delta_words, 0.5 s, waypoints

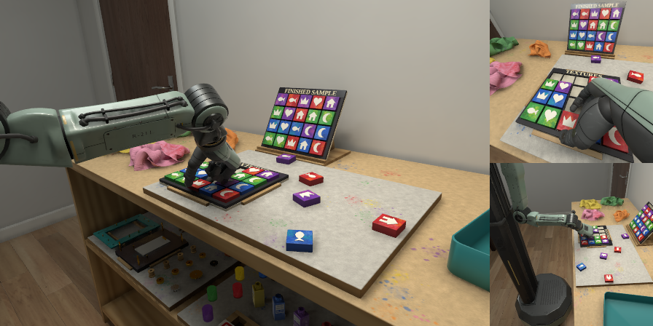R -125 297 749, -52 81 26, 68 21 70, 29, tips 19 23 149, 19 90 150, 8 53 81, -13 50 72. Base. Camera 348, -2 33 94, 100 5 0

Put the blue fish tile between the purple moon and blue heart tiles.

R right 1 up 15 near 2 open 3t500498500i500502500m500500508r500499506 B500500500
